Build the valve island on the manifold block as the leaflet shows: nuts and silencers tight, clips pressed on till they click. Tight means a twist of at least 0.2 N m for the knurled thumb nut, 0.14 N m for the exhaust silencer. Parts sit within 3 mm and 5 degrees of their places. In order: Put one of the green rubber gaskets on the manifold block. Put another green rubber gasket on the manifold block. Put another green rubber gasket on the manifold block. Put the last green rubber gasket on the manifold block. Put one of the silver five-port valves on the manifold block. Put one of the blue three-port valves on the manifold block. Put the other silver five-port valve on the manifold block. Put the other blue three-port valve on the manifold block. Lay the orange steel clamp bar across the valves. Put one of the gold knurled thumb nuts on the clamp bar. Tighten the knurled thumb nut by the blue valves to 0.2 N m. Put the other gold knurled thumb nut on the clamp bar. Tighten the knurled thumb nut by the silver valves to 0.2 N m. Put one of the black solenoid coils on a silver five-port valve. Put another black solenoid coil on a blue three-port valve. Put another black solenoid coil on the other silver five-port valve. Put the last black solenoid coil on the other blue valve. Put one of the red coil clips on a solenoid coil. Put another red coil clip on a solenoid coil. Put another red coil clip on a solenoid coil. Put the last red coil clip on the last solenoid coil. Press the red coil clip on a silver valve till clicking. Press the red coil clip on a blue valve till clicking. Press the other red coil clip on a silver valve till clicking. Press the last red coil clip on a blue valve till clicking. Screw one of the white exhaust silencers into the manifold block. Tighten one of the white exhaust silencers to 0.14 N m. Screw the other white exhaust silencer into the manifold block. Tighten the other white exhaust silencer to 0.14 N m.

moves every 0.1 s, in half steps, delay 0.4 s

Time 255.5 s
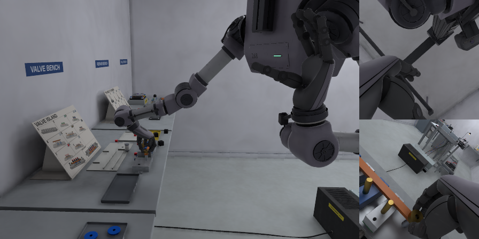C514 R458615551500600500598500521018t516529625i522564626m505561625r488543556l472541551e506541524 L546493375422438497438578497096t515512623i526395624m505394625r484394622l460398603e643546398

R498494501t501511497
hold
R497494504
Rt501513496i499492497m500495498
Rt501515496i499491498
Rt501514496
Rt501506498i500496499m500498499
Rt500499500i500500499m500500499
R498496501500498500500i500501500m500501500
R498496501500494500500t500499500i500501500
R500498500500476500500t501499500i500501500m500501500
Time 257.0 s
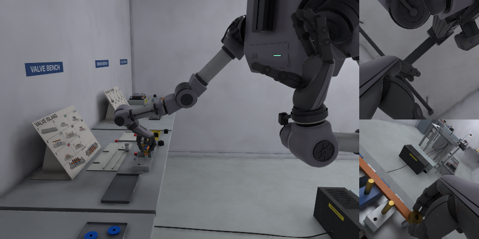C514 R458614552500600500597499525022t515528624i522566626m505564626r488543556l472541551e506541524 L546493375422438497438578497096t515512623i526395624m505394625r484394622l460398603e643546398

R502502499500396500500m500503500r500498507l500499505
R502502499500396500500m500500501l500499504
R502502499498396501500r500500503l500499504
R500502500498394501500l500499503
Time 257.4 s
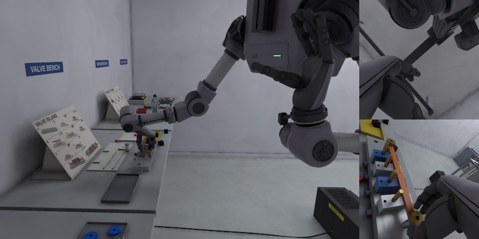C514 R458614552501600500565500576033t515523624i523571625m505571625r488542559l472540553e518550522 L546493375422438497438578497096t515512623i526395624m505394625r484394622l460398603e643546398

R501500502499394503500m500499500
R501500502499396503500
R500502500498396501500
R500502500498396501500
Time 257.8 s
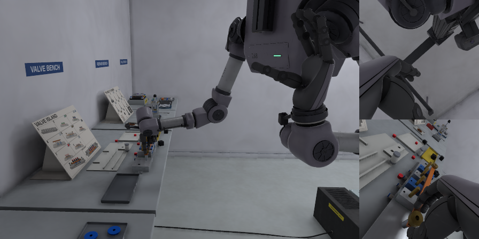C514 R458614552501600500491500600035t515522624i523572626m505572626r489540565l473538559e539558527 L546493375422438497438578497096t515512623i526395624m505394625r484394622l460398603e643546398

R500500500496394502500
R500500500496396502500
R500500500496400502500
R501498502496404500500
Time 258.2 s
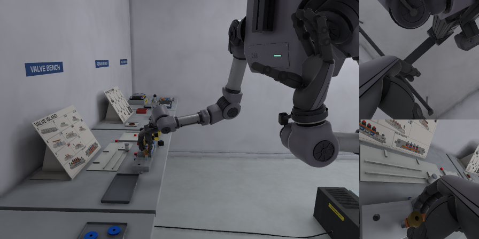C514 R458615552501600501422500563035t515522624i523572626m505571625r489540566l473538560e557557541 L546493375422438497438578497096t515512623i526395624m505394625r484394622l460398603e643546398

R499498503497410499500
R499500503497414499500
R498500501497414499500
R496498502497412499500
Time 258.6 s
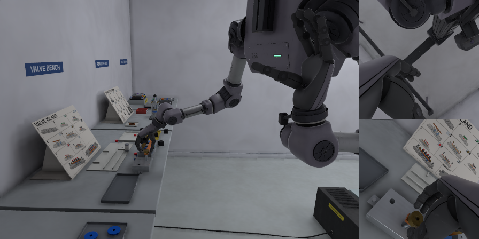C514 R458615551501600501401501489035t515522624i523572626m505571625r489540566l473538560e561547559 L546493375422438497438578497096t515512623i526395624m505394625r484394622l460398603e643546398

R498496501496406497500
R499496498496398497500
R496496497496398497500
R497498499498396496500
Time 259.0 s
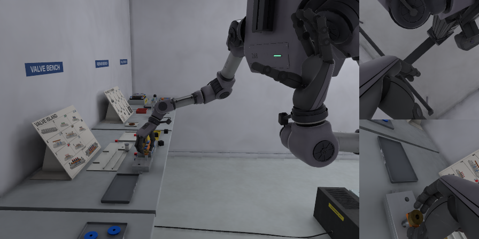C514 R458615552500600502428502430035t515522624i523572626m505571625r489540566l473538560e552538569 L546493375422438497438578497096t515512623i526395624m505394625r484394622l460398603e643546398

R499500498499396498500
R500500496498394496500
R500498496500394496500
R499494494501394497500
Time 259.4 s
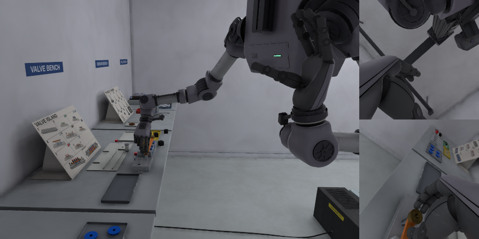C514 R458615552499600501497501400035t515522624i523572626m505571625r489540566l473538560e532539561 L546493375422438496438578497096t515512623i526395624m505394625r484394622l460398603e643546399

R502496495503410496500
R503498496503430496500
R501498497503460496500
R501500497501486497500
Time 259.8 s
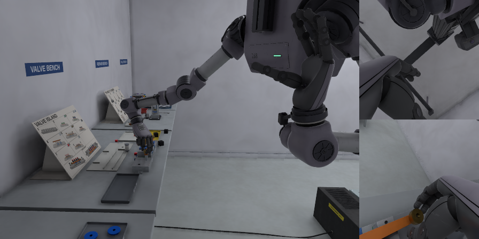C514 R458615552498600499569501428035t515522624i523572626m505571625r489540566l473538560e508535542 L546493375422438496438578497096t515512623i526395624m505394625r484394622l460398603e643546399

R501500497502498499500
hold
hold
R500500500
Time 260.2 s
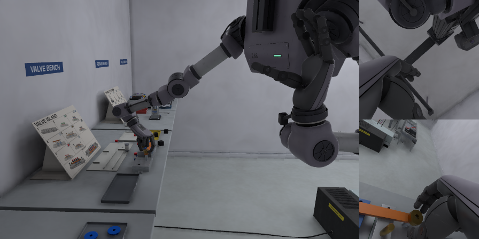C514 R458614552500600500593500463035t515522624i523572626m505571625r489540566l473538560e498531530 L546493375422438496438578497096t515512623i526395624m505394625r484394622l460398603e643546399

hold
hold
R502502499
hold
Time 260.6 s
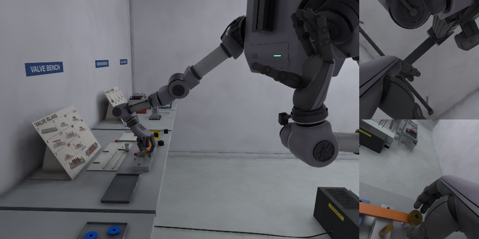C514 R458614552500600500593500463035t515522624i523572626m505571625r489540566l473538560e499531530 L546493375422438497438578497096t515512623i526395624m505394625r484394622l460398603e643546398

R502502499
hold
hold
Rt500503500i500496500m500497500
Rt500505500i499493500m500495500
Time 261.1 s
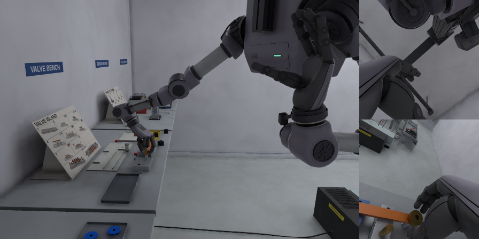C514 R458615552500600500593500463035t515522624i523572626m505571625r489540566l473538560e499532530 L546493375422438497438578497096t515512623i526395624m505394625r484394622l460398603e643546398

Rt500505500m500495500
Rt500505500i499493500m500494500
R499500503498502501500t500504500i499493500m500495500
R499500503498510501500t500504500i500498499m500494500
R498500501500532500500t500499500m500494500
R498502501500558500500t501505499i499492498m500497499l500500499
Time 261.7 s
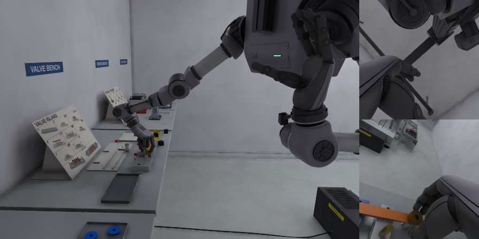C514 R458615551500600500593500463026t515526624i522566626m505567626r489540566l473538560e499532530 L546493375422438497438578497096t515512623i526395624m505394625r484394622l460398603e643546398

R499500503500582500500t502512497i499489498m500496498r500500497l500500497
R500500504501598502500t502517495i499487497m500494496
R500500504501606502500m500493496r500500497
R500500504498604501500r500500497l500500498
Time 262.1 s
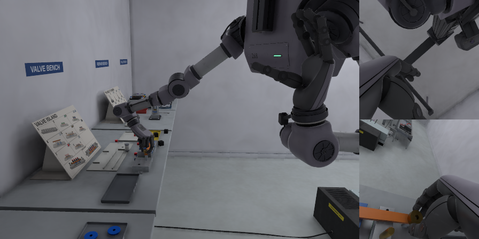C514 R458615551500600500588500453021t514528625i522565626m505562626r489540566l473538560e499531531 L546493375422438497438578497096t515512623i526395624m505394625r484394622l460398603e643546398

R501498502496606502500t503514496l500500498
R501498502498604501500r500500497l500500498
R501500502498606501500r500501497l500500498
R503500501499606503500
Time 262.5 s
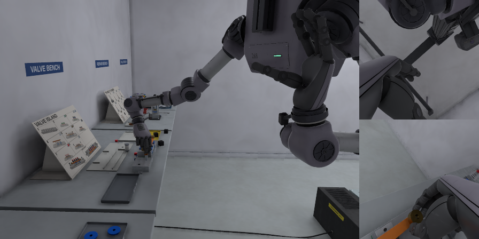C514 R458615552500600502538501408018t514530624i522564626m505561625r489540563l473538557e515538548 L546493375422438497438578497096t515512623i526395624m505394625r484394622l460398603e643546398

R503500501499598503500m500495498r500501497l500501498
R503500501499590503500
R502500499499588503500
R501498497499588503500r500501499l500501498
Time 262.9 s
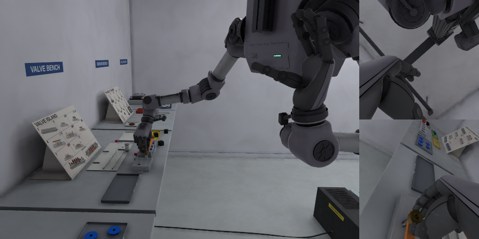C514 R458615552502600501460501408018t514530624i522563626m505561625r489541559l473538555e539538565 L546493375422438497438578497096t515512623i526395624m505394625r484394622l460398603e643546398

R501498497501590502500
R501500497503598501500
R501500497503602501500
R499498498501604502500
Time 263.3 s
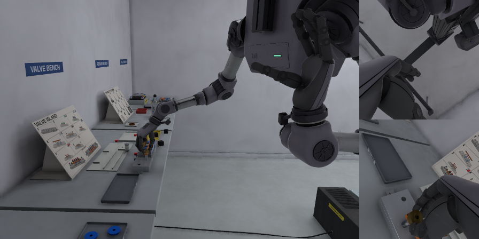C514 R458615552501600500410501457018t514529624i522563626m505561625r488541556l473539553e555540568 L546493375422438497438578497096t515512623i526395624m505394625r484394622l460398603e643546398

R499498498503606501500
R499498498503606501500
R499498498503606501500
R497498499502606499500
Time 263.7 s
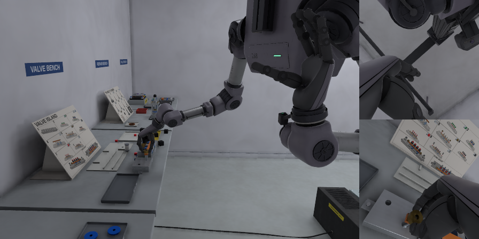C514 R458615552501600499404501527018t513529624i522563626m505561625r488542556l472540551e562550554 L546493375422438496438578497096t515512623i526395624m505394625r484394622l460398603e643546399

R496498497501606497500t504515495i499488496m500496498r500501500l500501500
R496498497501608497500
R502498499503608496500t508516496m500494498
R507498501503608496500t508515496m500491497
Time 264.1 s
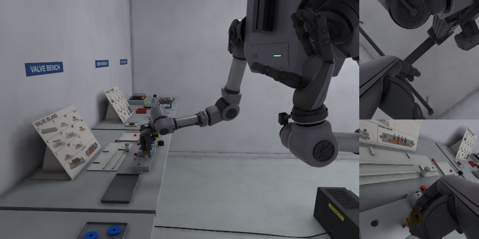C514 R459615552499600499452501588018t514529624i522563626m505561625r488542556l472540551e553558536 L546493375422438496438578497096t515512623i526395624m505394625r484394622l460398603e643546399

R504498498501604497500t503514496i499490497m500491497
R504498498499606498500
R503498496499600498500
R503498496499582498500
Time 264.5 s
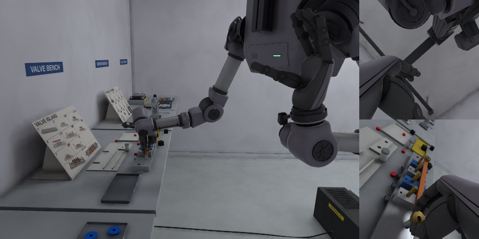C514 R458615552499600499530501595018t515530624i522561626m505564625r488543556l472540551e532556524 L546493375422438496438578497096t515512623i526395624m505394625r484394622l460398603e643546399

R500498496499560498500
R500498496499530498500t500515496m500493497
hold
hold
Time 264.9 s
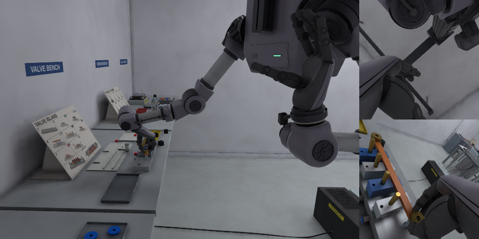C514 R458615552499600500588501547018t517530624i522562626m505563626r488543556l472540551e513546523 L546493375422438496438578497096t515512623i526395624m505394625r484394622l460398603e643546398

Rt500510498i499493498m500495499
Rt500502500i500498500m500499500
R500498496499496498500t500499500i500501500m500501500
R500500496499490498500
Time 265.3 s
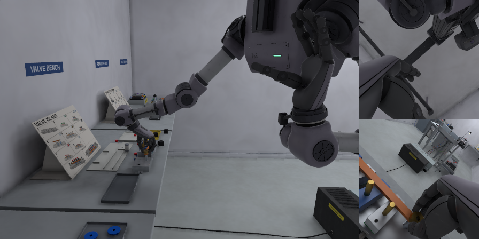C514 R458615552500600500598500521018t516529624i522562626m505563626r488543556l472540551e507541525 L546493375422438497438578497096t515512623i526395624m505394625r484394622l460398603e643546398

R500500496500468500500t500500499i500501499m500501499
R499500498500440500500t500499500
R501502497500416500500t500496500i500502500m500504500
R500500500499402503500t499492500i501508499m500507500r500498504l500499503
R500500500501396502500t499494500i501509499r500497506l500499504
